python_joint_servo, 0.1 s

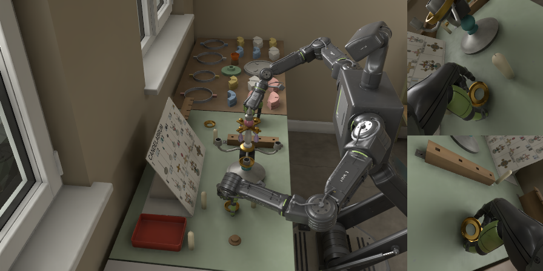R joints 94 78 -117 99 121 -42 -60, 423 -349 15, 1 0 -100, 50 87 1, 35, tips 15 11 124, 15 80 126, 6 44 74, -10 40 65, -21 39 59. L joints 53 54 -56 85 101 -70 -62, 485 257 15, 0 0 -100, -16 99 0, 47, tips 15 -4 124, 15 -90 125, 6 -44 74, -10 -41 66, -21 -39 59. Torso joints 331. Base. Camera 418 1376 1106, 12 -81 -57, -99 -14 -2
right.servo_j([1.633, 1.364, -2.034, 1.728, 2.119, -0.726, -1.041])
right.gripper.move(0.035)
right.move_thumb(0.015, 0.011, 0.124)
right.move_index(0.015, 0.080, 0.126)
right.move_middle(0.006, 0.044, 0.074)
right.move_ring(-0.010, 0.040, 0.065)
right.move_little(-0.021, 0.039, 0.059)
left.servo_j([0.923, 0.944, -0.982, 1.478, 1.765, -1.230, -1.081])
left.gripper.move(0.047)
left.move_thumb(0.015, -0.004, 0.124)
left.move_index(0.015, -0.090, 0.125)
left.move_middle(0.006, -0.044, 0.074)
left.move_ring(-0.010, -0.041, 0.066)
left.move_little(-0.021, -0.039, 0.059)
torso.move(0.331)
base.move(0.000, 0.000, 0.000)

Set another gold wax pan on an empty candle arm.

right.servo_j([1.637, 1.365, -2.033, 1.732, 2.114, -0.731, -1.033])
right.gripper.move(0.019)
right.move_thumb(0.016, 0.026, 0.122)
right.move_index(0.017, 0.066, 0.124)
right.move_middle(0.006, 0.044, 0.072)
right.move_ring(-0.010, 0.040, 0.063)
right.move_little(-0.020, 0.039, 0.057)
left.gripper.move(0.048)
left.move_ring(-0.010, -0.040, 0.065)
left.move_little(-0.022, -0.039, 0.060)
